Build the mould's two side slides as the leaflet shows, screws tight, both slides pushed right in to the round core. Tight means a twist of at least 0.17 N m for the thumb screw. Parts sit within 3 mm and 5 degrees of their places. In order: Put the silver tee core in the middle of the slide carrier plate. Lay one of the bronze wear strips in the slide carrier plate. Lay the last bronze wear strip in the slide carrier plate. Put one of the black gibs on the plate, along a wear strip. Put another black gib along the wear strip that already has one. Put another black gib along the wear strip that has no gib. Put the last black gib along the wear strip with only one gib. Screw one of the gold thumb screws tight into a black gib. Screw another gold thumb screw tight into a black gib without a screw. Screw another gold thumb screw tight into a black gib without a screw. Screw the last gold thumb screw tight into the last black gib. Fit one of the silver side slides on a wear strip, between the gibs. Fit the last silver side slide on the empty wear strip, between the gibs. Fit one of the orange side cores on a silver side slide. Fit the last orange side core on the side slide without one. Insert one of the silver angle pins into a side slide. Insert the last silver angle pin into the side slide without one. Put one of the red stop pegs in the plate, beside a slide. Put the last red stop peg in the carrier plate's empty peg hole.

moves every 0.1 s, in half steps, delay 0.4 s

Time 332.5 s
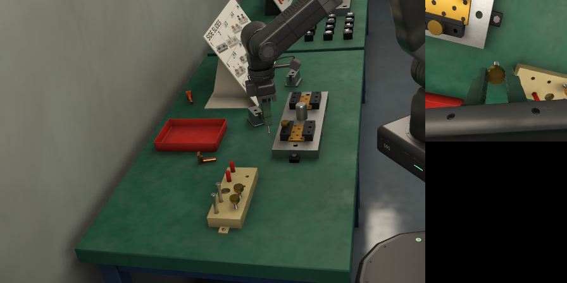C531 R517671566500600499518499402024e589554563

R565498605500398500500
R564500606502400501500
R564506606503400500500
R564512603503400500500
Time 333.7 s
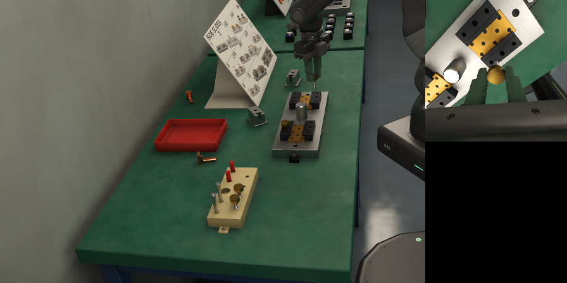C531 R556675628500600500576500565024e603550584

hold
hold
hold
hold
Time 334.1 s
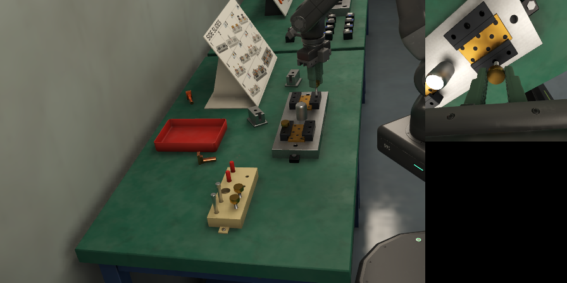C531 R557681630500600500570500571024e600552587

R501500496
hold
hold
R500498497
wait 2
R501502498
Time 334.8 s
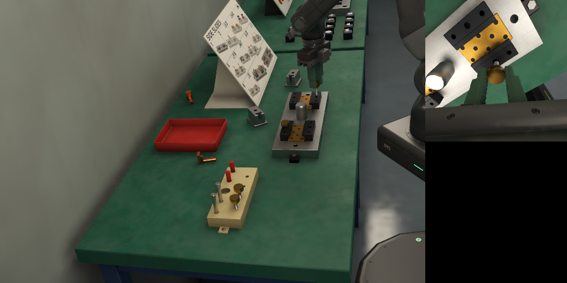C531 R557681630500600500571500571024e599552587

R501504498500500503500
R500506497
R501506498
R501506498
R501506498
hold
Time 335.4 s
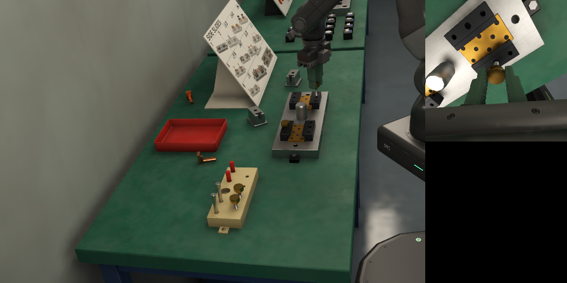C531 R557682630499600500571500571024e599552588

R501502498
hold
hold
hold
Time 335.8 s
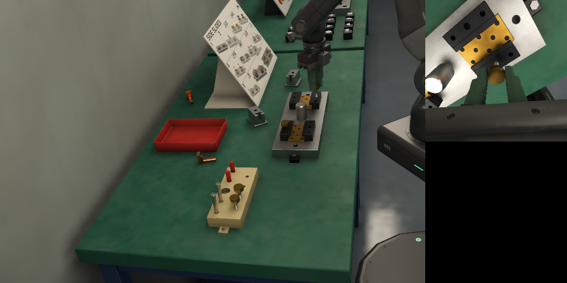C531 R557684630499600500571501571024e598553588

R501506498
R501514498
R500518500
R501516498501500498500
R501512498
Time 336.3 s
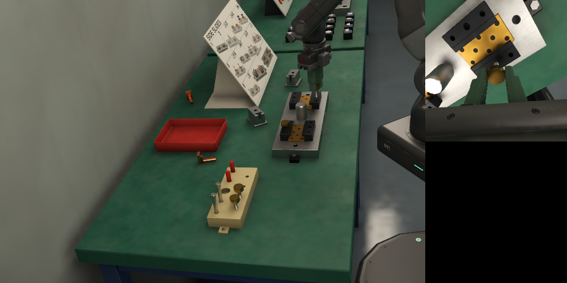C531 R557684630499600500571501571024e598553588

R500508497500500500500
hold
R498502499500500500500
hold
